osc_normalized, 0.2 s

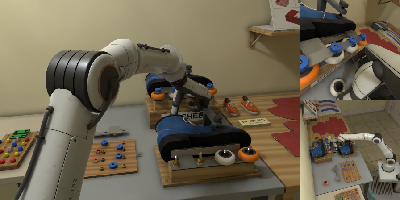R 795 -195 73, 10 9 -99, 65 -76 0, 81, tips 21 -3 177, 21 136 178, 9 61 105, -14 57 94, -30 56 84. Base. Camera -110 -239 516, 90 20 -38, 19 -98 -5

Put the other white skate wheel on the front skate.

[0.009, 0.009, -0.074, 0.000, 0.000, 0.000, -0.18, 0.000, 0.000, 0.000, 0.000, 0.000, 0.000, 0.000, 0.000, 0.000, 0.000, 0.000, 0.000, 0.000, 0.000, 0.000, 0.000, 0.000, 0.000]
